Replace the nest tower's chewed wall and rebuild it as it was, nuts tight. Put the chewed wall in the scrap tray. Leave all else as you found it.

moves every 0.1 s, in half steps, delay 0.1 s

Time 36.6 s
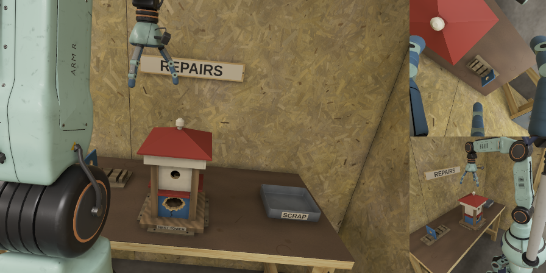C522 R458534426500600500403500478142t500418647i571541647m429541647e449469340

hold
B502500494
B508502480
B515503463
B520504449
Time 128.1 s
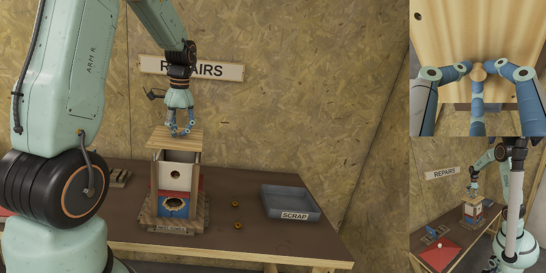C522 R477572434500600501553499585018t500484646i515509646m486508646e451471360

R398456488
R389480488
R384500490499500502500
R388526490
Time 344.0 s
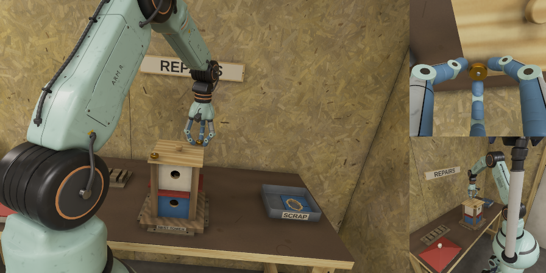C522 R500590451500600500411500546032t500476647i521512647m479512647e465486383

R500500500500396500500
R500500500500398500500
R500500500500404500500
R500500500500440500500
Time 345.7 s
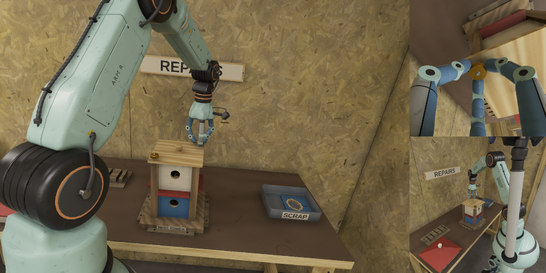C522 R500590451500600500407500463021t500482647i517509647m484510646e465486383

R500498500500608500500t500514494
R500498500500608500500t500513494i482492491
R500498500500608500500
R498498499500608500500
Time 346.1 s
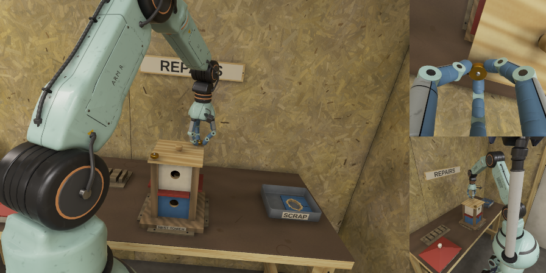C522 R500590451500600500414500551020t500482646i516509646m485510646e465486383

R500500500500608500500
R500500500500608500500
R500498500500608500500
R500498500500606500500
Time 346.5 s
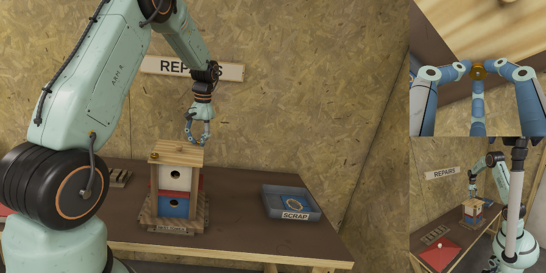C522 R500590451501600500469500595020t500482646i515509646m485510646e465486383

R500500500502608501500
R500500500502608501500
R500498500500608500500
R500500500500608500500i482493491m514489491
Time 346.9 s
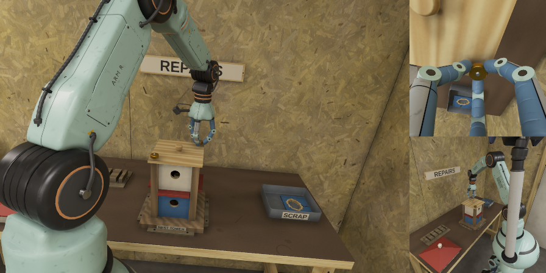C522 R500590451500600500558500582020t500482646i515509646m485510646e465486383

R500500500500608500500
R500498500500608500500
R500500500500608500500
R500500500500608500500
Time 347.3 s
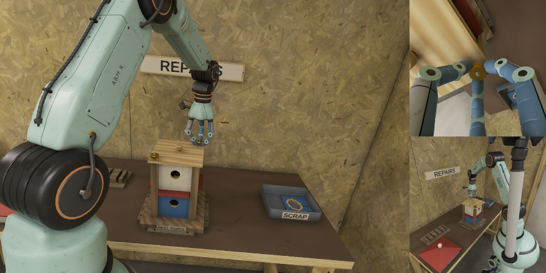C522 R500590451500600499597500524020t500482646i515510646m484509646e465486383

R501498498502608501500
R501500498502608501500
R500500500500610500500
R500498500498608499500
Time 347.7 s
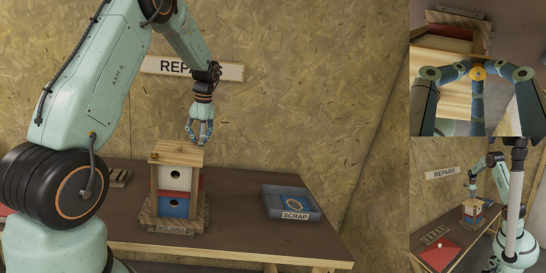C522 R500590451499600500583501444020t500482646i515510646m484509646e465486383

R500500500500606500500
R498500499500608500500
R499498497500610500500
R498500499500600500500
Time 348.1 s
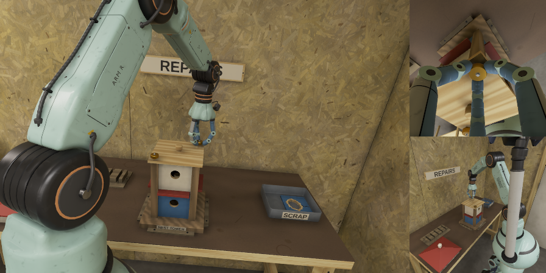C522 R500590451499600500517500401020t500482646i515510646m484509646e465486383

R498500499500562500500
R498498499500522500500
hold
hold
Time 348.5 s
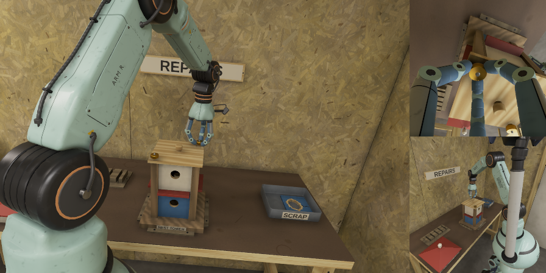C522 R500590451499600500478500402020t500482646i515510646m484509646e465486383

R498500499500510500500t500510496i487494494m512492494
R500500500500512500500t500503499i496498498m504497498
R500498500500470500500t500499500i501501500m499500500
R500500500500422500500t500497500i502502500m497501500
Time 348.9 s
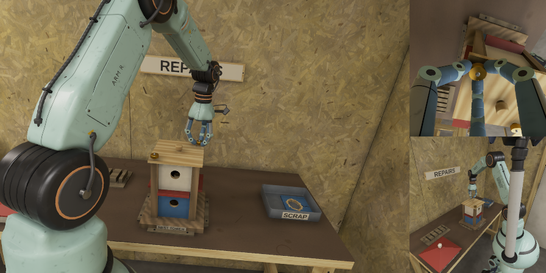C522 R500590451500600500476500403021t500482647i516510647m484509646e465486383

R498500499500400500500t500495500i504502500m496503500
R500500500500398500500t500495500i505502500m496504500
R500500500500396500500i504501500m498502500
R500500500500396500500t500499500
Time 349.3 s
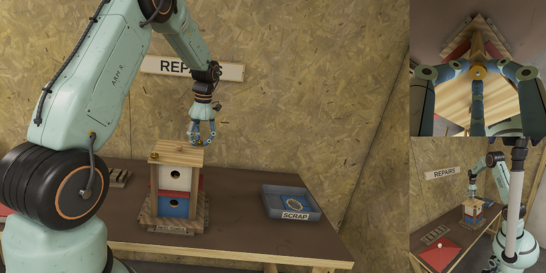C522 R500590451499600500547500412032t500476647i520513647m479512646e465486383

R500500500500396500500
R500500500500398500500
R500500500500396500500
R500500500500396500500
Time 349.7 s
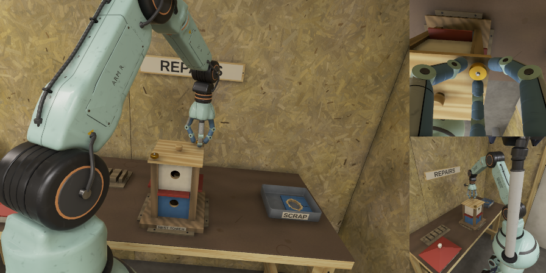C522 R500590451499600500596501472033t500476647i521513647m479512646e465486383

R500500500500398500500
R500500500500398500500
R500500500500396500500
R500500500500396500500
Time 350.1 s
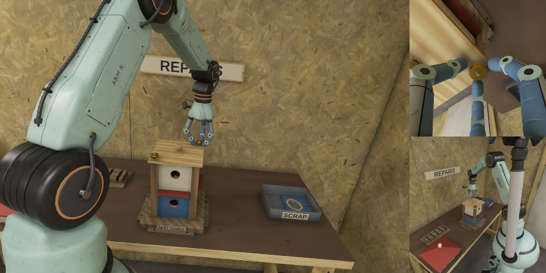C522 R500590451500600500588500548033t500476647i521513647m479512646e465486383

R500500500500398500500
R500500500500396500500
R500500500500396500500
R500500500500396500500
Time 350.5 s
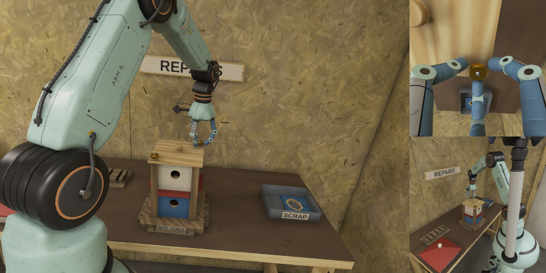C522 R500590451500600500519500598033t500476647i521513647m479512646e465486383

R500500500500396500500
R500500500501398498500
R500500500501396498500
R500500500498398499500
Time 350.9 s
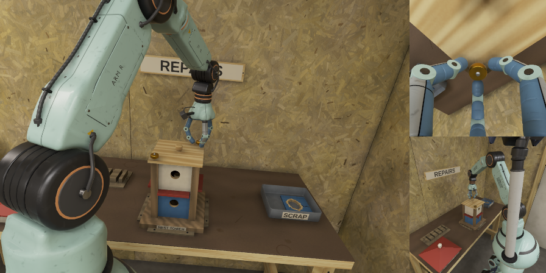C522 R500590451500600500452500588033t500476647i521513647m479512646e465485382

R500500500498396499500
R499500502500398500500
R500500500500396500500
R500500500500396500500
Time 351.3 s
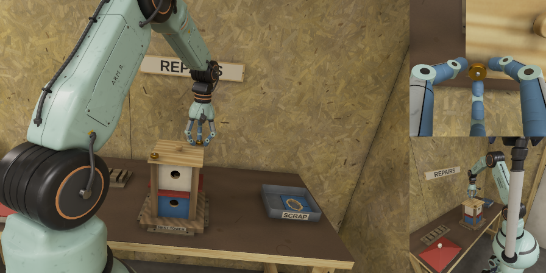C522 R500590451500600500402500517033t500476647i521513647m479512646e465486383

R500500500500398500500
R500500500500404500500
R500500500500442500500
R500500500500478500500
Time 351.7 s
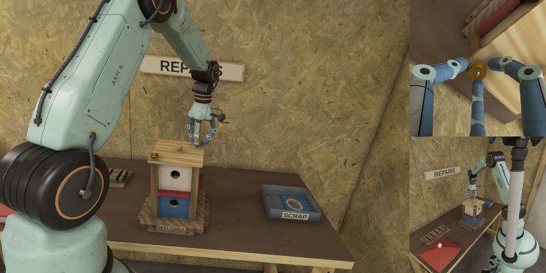C522 R500590451500600500410500457033t500476647i521513647m479512646e465486383

hold
hold
R500498500500474500500t500506500i496497500m504498500
R500498500500450500500
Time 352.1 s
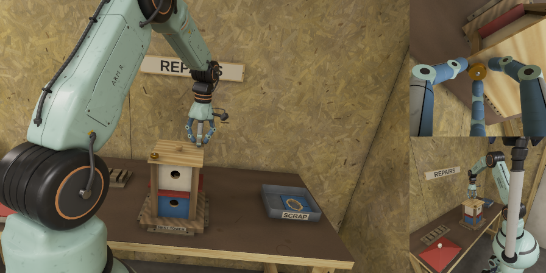C522 R500590451500600500413500451033t500476647i521513647m479512646e465486383

R500498500500452500500t500506500i495497500m504498500
R500498500500474500500i495497500m504497500
R500498500500528500500t500501499i495497500m504497500
R500500500500582500500t500503499i498499499m501499500
